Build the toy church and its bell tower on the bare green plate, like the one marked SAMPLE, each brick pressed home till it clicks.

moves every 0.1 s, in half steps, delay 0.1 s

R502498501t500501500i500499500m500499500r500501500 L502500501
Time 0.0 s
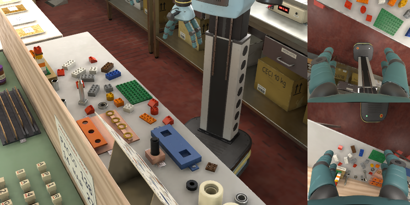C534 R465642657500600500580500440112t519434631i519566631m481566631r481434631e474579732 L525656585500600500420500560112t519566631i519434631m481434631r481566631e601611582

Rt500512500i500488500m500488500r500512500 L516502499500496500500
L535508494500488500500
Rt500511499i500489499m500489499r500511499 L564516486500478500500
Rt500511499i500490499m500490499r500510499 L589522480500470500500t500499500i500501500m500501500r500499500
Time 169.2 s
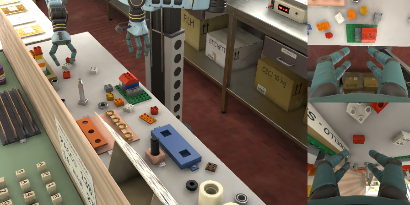C534 R398705630511581442598500519044t519470631i519531631m481530631r481469631e372629729 L483674595500600500449500586039t519528631i519472631m481472631r481528631e557627611

R500504503500504500500
R500500503
hold
hold
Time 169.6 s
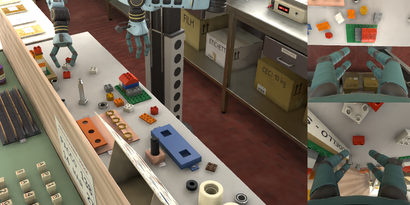C534 R398706630510581442599500516044t519470631i519531631m481530631r481469631e372629728 L483674595500600500449500586039t519528631i519472631m481472631r481528631e557627611

R502512497
R503524492499500502500
R503534492
R502536497e508516483
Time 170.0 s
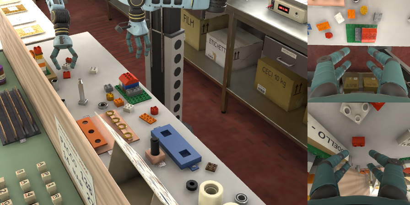C534 R399709629509581442599500516044t519470631i519531631m481530631r481469631e372631727 L483674595500600500449500586039t519528631i519472631m481472631r481528631e557627611

R499530502
R500522503t500507500i500494500m500494500r500506500
R500512503t500513500i500488500m500488500r500512500
R500506503t500513500i500488500m500488500r500513500
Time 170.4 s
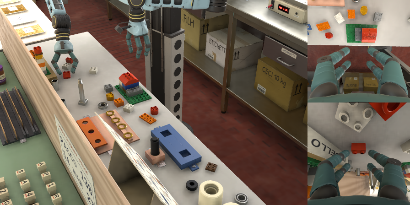C534 R399714628509581442599500516033t519476632i519526631m481526631r481474631e373634725 L483674595500600500449500586039t519528631i519472631m481472631r481528631e557627611

R500502503t500506500i500488500m500488500r500512500
Rt500506497i500491497m500493497r500507497
Rt500517492i500474488m500480490r500520490
R500500503t500527486i500461477m500469480r500531480
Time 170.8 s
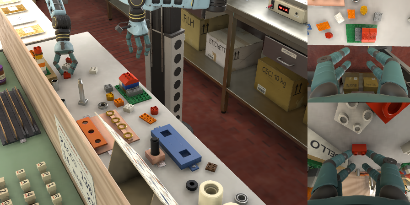C534 R399715628509581442599500516026t519480631i519522632m481512628r481488628e374634725 L483674595500600500449500586039t519528631i519472631m481472631r481528631e557627611

R500496503t500528485i500458474m500471480r500530480
R499492504t500530485i500456473m500476484r500524484
R500476503500502500500m500477485
R500460503500504500500
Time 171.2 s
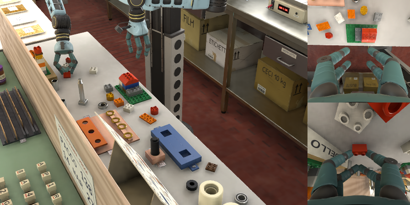C534 R399714628509581442599500516025t519482630i519522631m481505625r481495625e373634725 L483674595500600500449500586039t519528631i519472631m481472631r481528631e557627611

R500456503500516500500
R500460503500528500500
R498466503498538499500e501490496
R498466503498540499500e502492494 Le497504498
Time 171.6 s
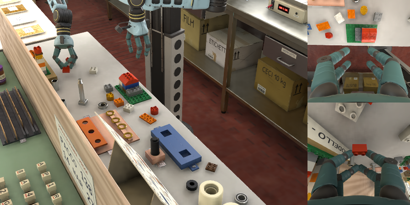C534 R398707628502581442600500504025t519482630i519522631m481505625r481495625e373631726 L483674595500600500449500586039t519528631i519472631m481472631r481528631e557627611

R499470502500532500500
R499474502500522500500
R499484502499512502500
hold
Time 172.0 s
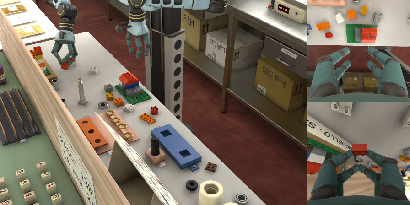C534 R398701628491581442599500485025t519482630i519522631m481505625r481495625e373629725 L483674595500600500449500586039t519528631i519472631m481472631r481528631e557627611

hold
R502500504
hold
B499499500
B493494500
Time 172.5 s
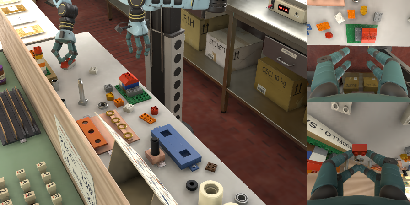C534 R398701628490581442599501484025t519482630i519522631m481505625r481495625e373629725 L483674595500600500449500586039t519528631i519472631m481472631r481528631e557627611

Rt499528486 B483485499
B475478499
B475478499
B484486500
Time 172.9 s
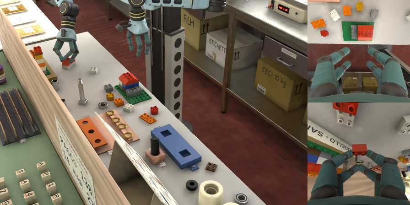C534 R398702636490581442599501484025t518482630i519522631m481505625r481495625e373629735 L483674603500600501450499586039t519528631i519472631m481472631r481528631e558627620

hold
R499508482
hold
hold
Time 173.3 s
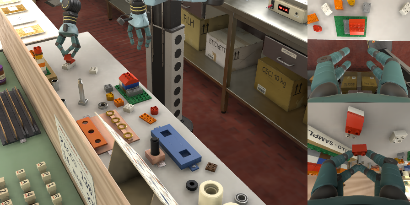C534 R398701642490581442599501484025t518482630i519522631m481505625r481495625e374630739 L483674609500600500450500586039t519528631i519472631m481472631r481528631e558627625

hold
hold
hold
hold
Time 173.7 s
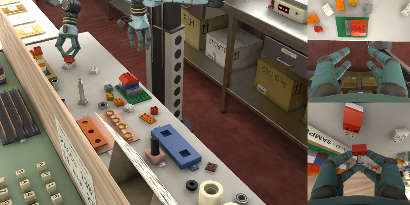C534 R399701643490580441599501484025t518482630i519522631m481505625r481495625e374629739 L483673610500600500450500586039t519528631i519472631m481472631r481528631e558627625

hold
hold
hold
hold
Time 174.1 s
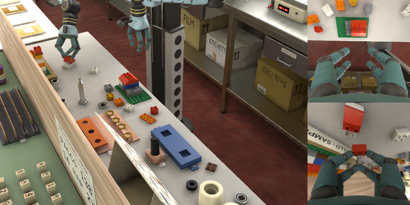C534 R399701642490581442599501484025t518482630i519522631m481505625r481495625e374629739 L483674609500600500450500586039t519528631i519472631m481472631r481528631e558627625

R494498508500508500500
R484500511500518500500t501528487i499456472
R476504514500530500500
R471508518498536499500
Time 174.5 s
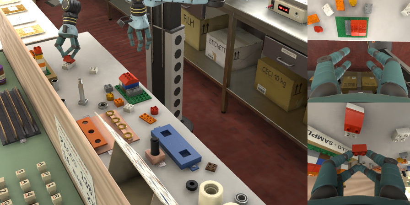C534 R397701643486581443597501477025t518481630i519522631m481505625r481495625e374630740 L483674609500600500450500586039t519528631i519472631m481472631r481528631e558627625

R476512517498536499500
R485516513500530500500e503536500
R492516507500520500500e504538498
R496516505500512500500e504532498
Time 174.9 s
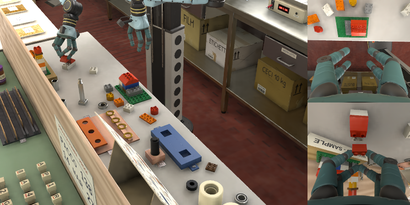C534 R393704645475581447591500458025t519481630i519522631m481505625r481495625e374636740 L483674609500600500450500586039t519528631i519472631m481472631r481528631e558627625

Re502518501
hold
hold
hold
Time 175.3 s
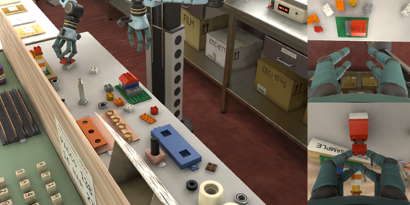C534 R392706645473581447589500454025t519481630i519522631m481505625r481495625e374638740 L483674609500600500450500586039t519528631i519472631m481472631r481528631e558627625

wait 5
R503506510
R505512516501498498500e499520512
R506514518e498524516
R503512515e499524514
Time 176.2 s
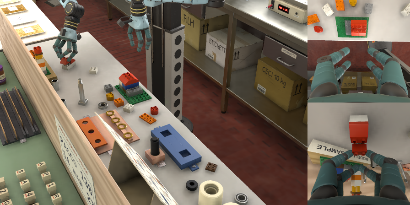C534 R393707646474581448589500455025t519481630i519522631m481505625r481495625e374639741 L483674609500600500450500586039t519528631i519472631m481472631r481528631e558627625

R503508510
R504506505
R502506504
R500506503
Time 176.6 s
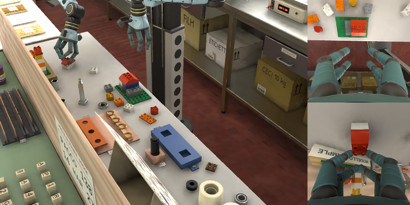C534 R393709648474581448589500455025t519481630i519522631m481505625r481495625e374642742 L483674609500600500450500586039t519528631i519472631m481472631r481528631e558627625

R500508503
R500512503
R499518502i499456471
R499522502
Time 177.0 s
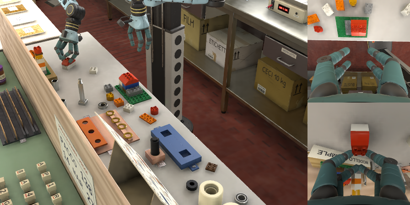C534 R394710648474581448589500455025t519481630i519522631m481505625r481495625e374643742 L483674609500600500450500586039t519528631i519472631m481472631r481528631e558627625

R499518502
R499518502500500500500
Rt500530485i500457474
R497518500
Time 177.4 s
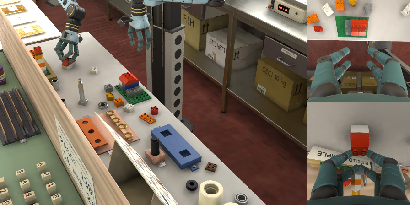C534 R394710648474581447589499455024t519481630i519522631m481505625r481495625e374643742 L484674609500600500450500586039t519528631i519472631m481472631r481528631e558627625

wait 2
R499512502t500523490i500465483m500482489r500518489
R499506502t500508498i500487497m500493497r500507497
R499502502t500499500i500501500m500501500r500499500
R500500503t500497500i500503500m500503500r500497500
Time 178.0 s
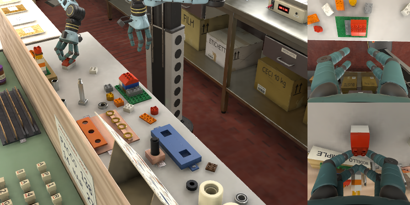C534 R393710648474581448589499455025t518481630i519523631m481505626r481495626e374643742 L483674609500600500450500586039t519528631i519472631m481472631r481528631e558627625

R500496503t500495500i500504500m500505500r500496500
R500490503t500498500i500501499m500507501r500493501
R500478503500498500500t500492500i500507500m500514503r500485503
R502472504501494498500t500481500i500518500m500527504r500472504
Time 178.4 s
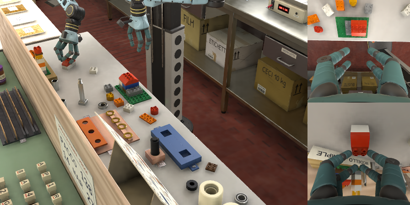C534 R393710648474581448589500455034t518477630i519526631m481510626r481490626e374643743 L483674609500600500450500586039t519528631i519472631m481472631r481528631e558627625

R502474501505480496500t500479501i500520500m500530504r500470504
R501486498512466494500t500485500i500514500m500524502r500476502e494470501
R501492498519452495500t500493500m500514501
R504494498522442494500m500507500r500493500
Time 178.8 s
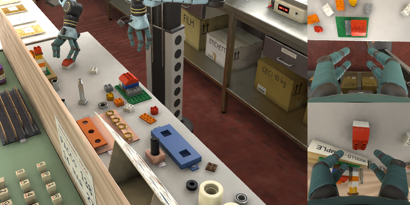C534 R394706648481584448594499465071t518456631i519544631m481539631r481461631e373640744 L483674609500600500450500586039t519528631i519472631m481472631r481528631e558627625

R506494499525438497500
R508494499524438498500
R510496500524436501500
R510498503525436504500
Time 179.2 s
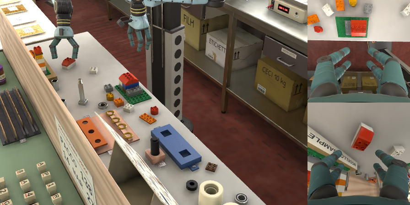C534 R395705648503592460600500506076t518454631i519546631m481546631r481454631e374635740 L483674609500600500450500586039t519528631i519472631m481472631r481528631e558627625

R512498504525436507500
R514500505524436508500
R514502508524438511500
R513504510522438514500
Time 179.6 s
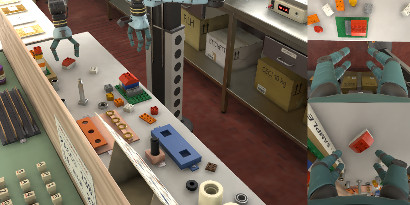C534 R397705648511596476591500541076t518454631i519546631m481546631r481454631e376635735 L483674609500600500450500586039t519528631i519472631m481472631r481528631e558627625

R514504511521438516500
R514504511518438516500
R511504511515444517500
R508506509511454516500
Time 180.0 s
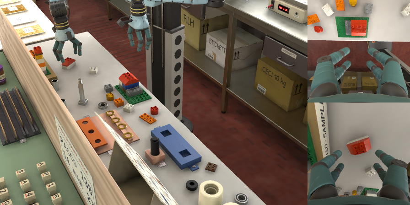C534 R400706650508599493568500573076t518454631i519546631m481546631r481454631e381634727 L483674609500600500450500586039t519528631i519472631m481472631r481528631e558627625

R504506508507468513500
R502508507504480508500
R504506505502490504500
hold
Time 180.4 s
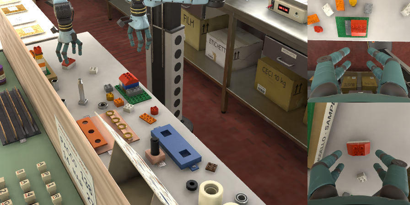C534 R401708651500600500548500587076t518454631i519546631m481546631r481454631e383633724 L483674609500600500450500586039t519528631i519472631m481472631r481528631e558627625

R500500503
R499498504500500500500
hold
R500500503
R499512502
R496526502500498500500
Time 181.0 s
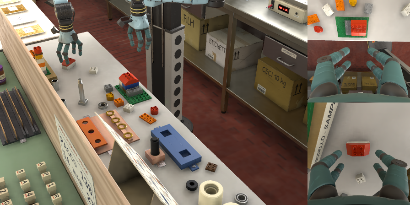C534 R401708651500600500548500588076t518454631i519546631m481546631r481454631e383633724 L483674609500600500450500586039t519528631i519472631m481472631r481528631e558627625

R498534503
R499536504
R499530504
R500522503t500506500i500495500m500494500r500505500
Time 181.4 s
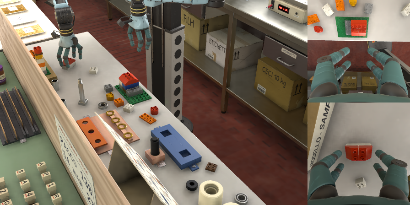C534 R400715651500600501547500588076t518454631i519546631m481546631r481454631e385637723 L483674609500600500450500586039t519528631i519472631m481472631r481528631e558627625

R500512503t500512500i500489500m500488500r500511500
R500506503t500512500i500489500m500488500r500511500
Rt500510500i500489500m500489500r500511500
R500500503t500499500i500501500m500495500r500505500
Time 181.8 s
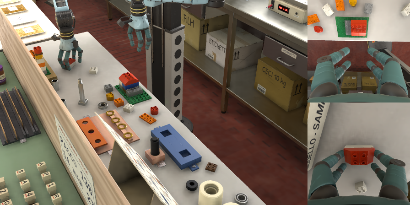C534 R400717651500600500547500588060t518463631i519539631m481535631r481463631e385638723 L483674609500600500450500586039t519528631i519472631m481472631r481528631e558627625

Rm500496500r500505500
R500498503t500507499i500490499m500491499r500509499
R500496503t500520496i500471494m500474492r500526492
R500490503t500530491i500456485m500461483r500538483
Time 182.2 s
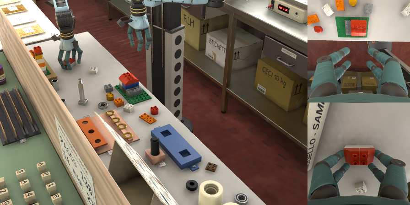C534 R400717651500600500547500588059t518464631i519539631m481527631r481472631e385638723 L483674609500600500450500586039t519528631i519472631m481472631r481528631e558627625

R499474504t500531491i500453483m500467483r500534483
R497458510498504499500t500525493i500459487m500488494r500513494
R490452525498514499500t500519496i500468492m500501501r500499501
R482454546500526500500t500513498i500476496m500508504r500492504
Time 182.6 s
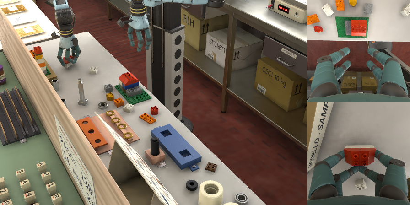C534 R400713652500600500547500588057t518466630i519539631m481505623r481494623e384636724 L483674609500600500450500586039t519528631i519472631m481472631r481528631e558627625

R474462563500534500500t500510499i500481497m500512505r500488505
R470468571500536500500t500508499i500485498m500513504r500487504
R475476564501530498500t500507500i500487499m500510503r500490503e469476552
R482482549501522498500t500510499i500483498m500503501r500497501
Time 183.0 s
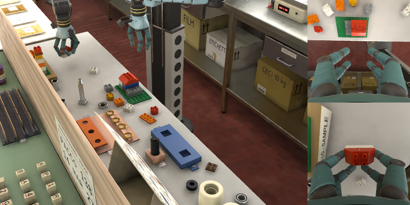C534 R395705662500600499565501576058t518465631i519539631m481517628r481482628e375630736 L483674609500600500450500586039t519528631i519472631m481472631r481528631e558627625

R491490528t500514498i500476496m500493498r500507498
R496496512t500518496i500471493m500487495r500513495
Ri500471494
Rt500516497i500474495m500496499r500504499
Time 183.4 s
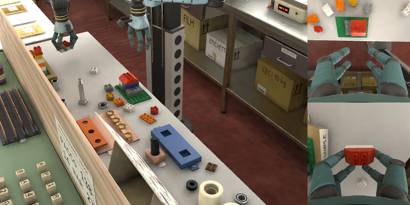C534 R393704667500600499570500571058t518465631i519539631m481511626r481488626e374628739 L483674609500600500450500586039t519528631i519472631m481472631r481528631e558628625

Rt500513498i500477496m500504502r500496502
Rt500510499i500482498m500510504r500490504
Rt500508499i500485498m500510503r500490503 B501504500
Ri500486498m500508502r500492502 B502511500
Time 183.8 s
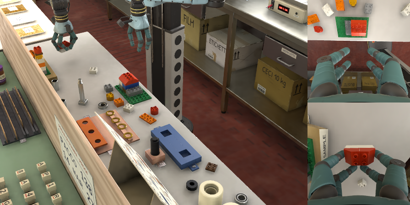C534 R393704667500600500570500571058t518465631i519539631m481512627r481487627e374628739 L483674609500600500450500586039t519528631i519472631m481472631r481528631e558627625

Rt500511499i500482498m500501500r500499500 B503518500
R504498498502500501500t500514498i500476496m500494498r500506498 B505526500
Rt500517497i500472494m500489496r500511496 B506533501
B507539501
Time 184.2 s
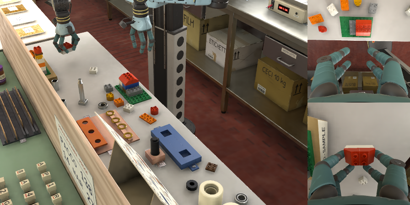C534 R397704662501600499570500571058t518465631i519539631m481517628r481482628e378629733 L487673604500600500450500586039t519528631i519472631m481472631r481528631e562627619

Rt500516497i500474495m500496499r500504499 B508545500
Rt500514498i500477496m500503501r500497501 B509550500
R503500500t500512498i500480497m500507502r500493502 B510554500
Rt500510499i500483498m500508503r500492503 B511557501
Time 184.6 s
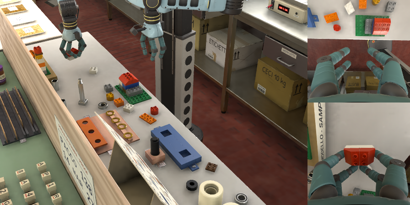C534 R408704645500600500570500571058t518465631i519539631m481510626r481490626e389628716 L498674587500600500450500586039t519528631i519472631m481472631r481528631e573627602

Ri500484498m500507502r500493502 B511560501
Rt500511499i500481498m500502501r500498501 B511561501
Rt500513498i500478496m500497499r500503499 B511562500
Rt500516497i500475495m500493497r500508497 B511562500
